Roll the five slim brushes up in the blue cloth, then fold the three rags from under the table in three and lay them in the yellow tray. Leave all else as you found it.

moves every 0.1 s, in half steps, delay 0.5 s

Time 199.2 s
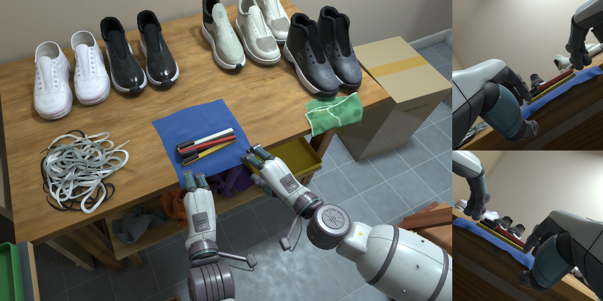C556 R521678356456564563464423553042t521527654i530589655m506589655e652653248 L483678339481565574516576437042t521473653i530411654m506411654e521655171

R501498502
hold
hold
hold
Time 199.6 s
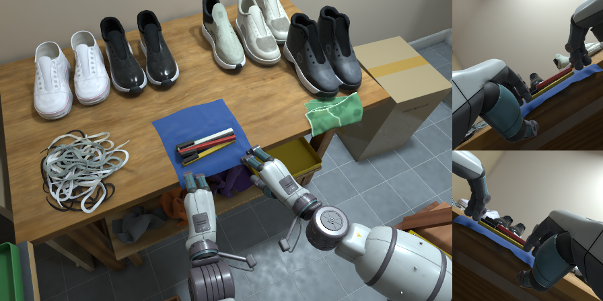C556 R521678356457564563464423553042t521527654i530589655m506589655e652653248 L483678339481565574516576437042t521473653i530411654m506411654e521655171

R497500505 L497500505
R495502512 L493500511
R491502519 L491502517
R488504524 L490504522
R488502524 L489502526
R488502524 L489500526
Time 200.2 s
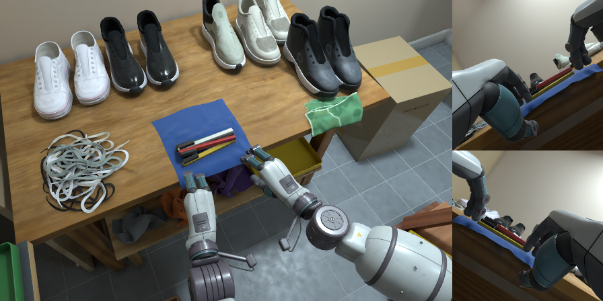C556 R521678356457564563464423553042t521527654i530589655m506589655e652653248 L483678339481565574516576437042t521473653i530411654m506411654e521655171

R488500524 L488500524
R488498522 L488498522
R491500517 L491500517
R493500512 L493500512
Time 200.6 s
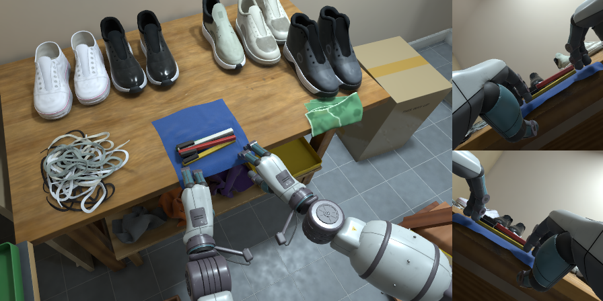C556 R519678361457564563464423553042t521527654i530589655m506589655e648653251 L481679343481565574516576437042t521473653i530411654m506411654e519656176

hold
hold
hold
R500500500
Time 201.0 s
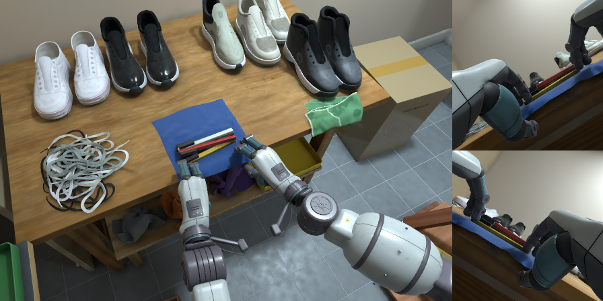C556 R517678366457564563464423553042t521527654i530589655m506589655e646653254 L479679348481565574516576437042t521473653i530411654m506411654e517656180

Re504498505
R500496500 L501496502
R501492502 L501492502
R500488500 L500488500
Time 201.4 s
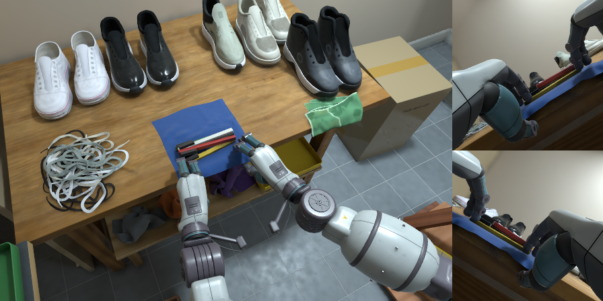C556 R516678367457564563464423553042t521527654i530589655m506589655e645653255 L478679349481565574516576437042t521473653i530411654m506411654e517656182

R500486500 L500486500
R500486500 L500484500
R500486500 L500486500
R500484500 L500486500
